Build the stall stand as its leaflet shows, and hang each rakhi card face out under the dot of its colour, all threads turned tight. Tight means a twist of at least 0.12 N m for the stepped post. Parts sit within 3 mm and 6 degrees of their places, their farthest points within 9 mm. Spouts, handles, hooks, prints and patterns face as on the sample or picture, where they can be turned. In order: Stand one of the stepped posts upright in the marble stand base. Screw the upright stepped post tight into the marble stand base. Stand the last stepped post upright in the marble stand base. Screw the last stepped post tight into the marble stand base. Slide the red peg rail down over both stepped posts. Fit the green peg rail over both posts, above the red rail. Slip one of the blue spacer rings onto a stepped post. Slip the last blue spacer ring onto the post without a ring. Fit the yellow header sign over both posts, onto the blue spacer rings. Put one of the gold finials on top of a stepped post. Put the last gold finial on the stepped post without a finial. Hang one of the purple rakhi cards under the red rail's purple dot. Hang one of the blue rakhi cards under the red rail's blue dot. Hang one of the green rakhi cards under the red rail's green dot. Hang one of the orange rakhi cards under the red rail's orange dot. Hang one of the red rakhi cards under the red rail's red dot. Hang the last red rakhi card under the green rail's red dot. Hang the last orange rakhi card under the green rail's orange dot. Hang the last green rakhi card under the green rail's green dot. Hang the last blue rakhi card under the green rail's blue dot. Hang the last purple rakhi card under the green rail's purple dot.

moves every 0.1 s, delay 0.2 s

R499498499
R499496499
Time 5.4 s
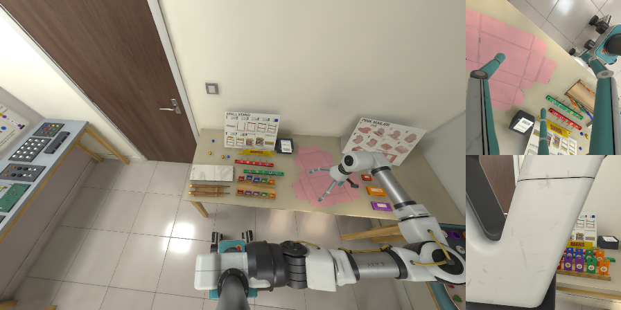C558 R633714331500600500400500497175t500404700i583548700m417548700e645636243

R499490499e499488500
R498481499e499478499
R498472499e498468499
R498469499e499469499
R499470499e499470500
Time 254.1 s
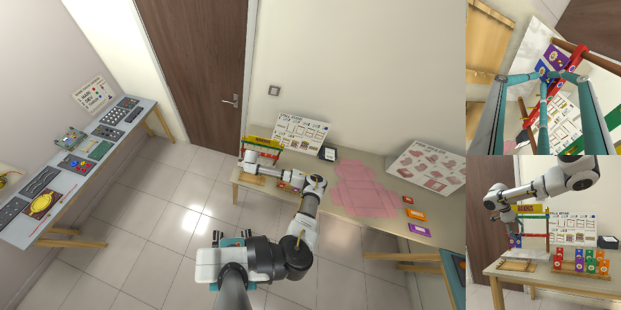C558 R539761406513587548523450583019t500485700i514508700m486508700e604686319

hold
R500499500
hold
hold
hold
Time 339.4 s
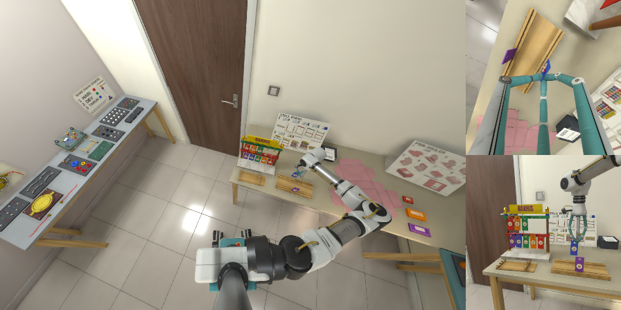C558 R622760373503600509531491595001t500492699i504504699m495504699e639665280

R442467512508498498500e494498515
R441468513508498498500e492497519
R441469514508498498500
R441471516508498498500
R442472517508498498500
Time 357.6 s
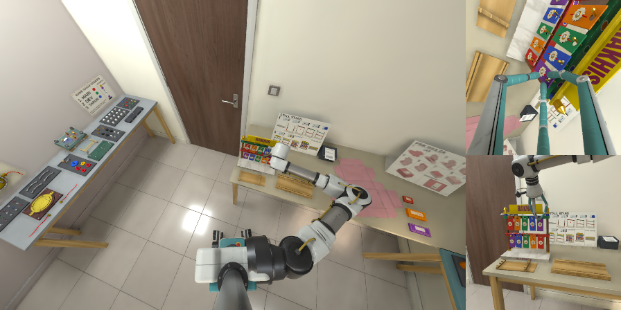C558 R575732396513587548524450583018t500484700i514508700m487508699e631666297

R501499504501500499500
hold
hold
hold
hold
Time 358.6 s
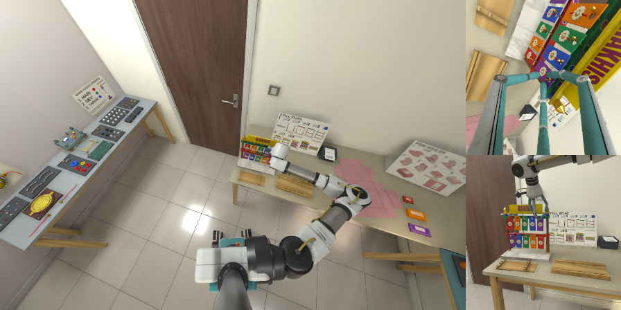C558 R575731395514586549523449583021t500483700i514508700m486508699e631667297

R532499455t500492500
R542499455
R546499456
R543499460
R537498465
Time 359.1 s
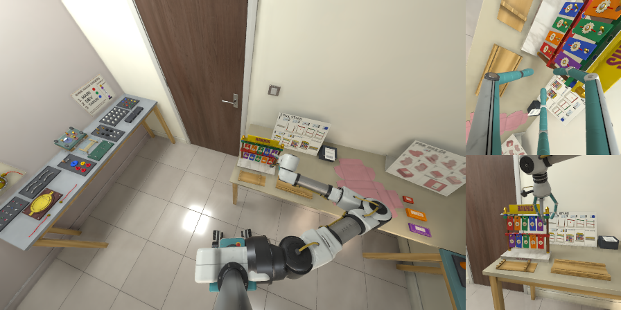C558 R585731378514586549523449583050t500469700i527516700m473516699e639663282

R528498473
R520498481
R510499489
hold
hold
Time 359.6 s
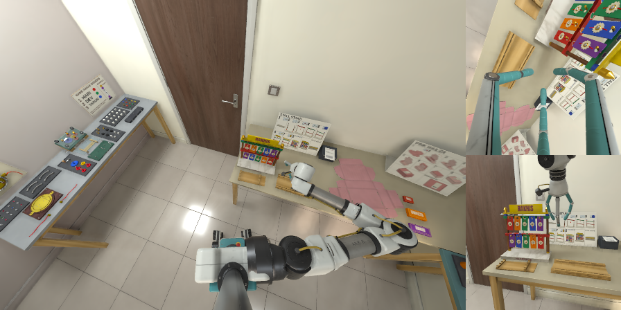C558 R599731366514586549523449583050t500469700i528516700m473516699e645658260

R499499499
hold
hold
hold
hold
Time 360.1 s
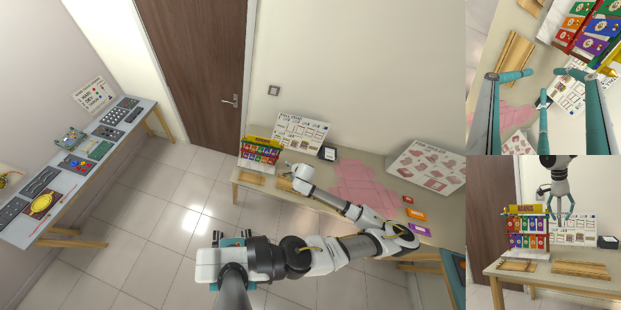C558 R599731366514586549523449583050t500469700i528516700m473516699e646658259

hold
hold
hold
hold
hold
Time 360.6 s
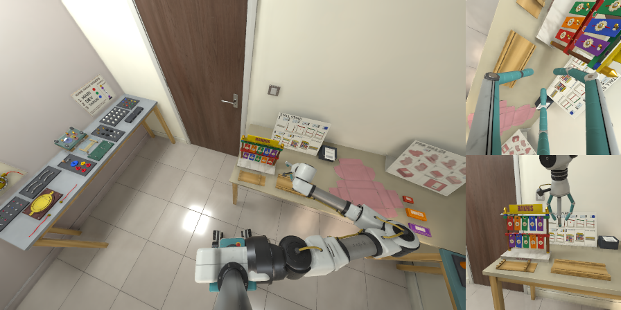C558 R600731366514586549523449583050t500469700i528516700m473516699e646658259

done
